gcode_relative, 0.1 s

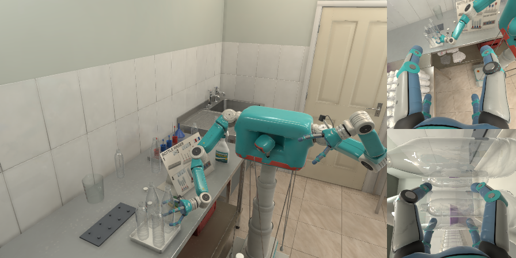R 668 -353 121, 83 -55 -1, 38 59 -71, 95, tips 0 -55 124, 54 0 123, 0 54 123, -53 0 124. L 456 228 533, 7 -74 -67, -86 -39 34, 126, tips 0 73 123, 73 0 123, 0 -73 123, -73 0 123. Base. Camera 1584 250 1041, -82 -42 -39, -46 89 1

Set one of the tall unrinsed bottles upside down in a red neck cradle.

T1 G91 G1 X0.1 Y0.0 Z16.1 A0.0 B0.0 C0.0 S79.9
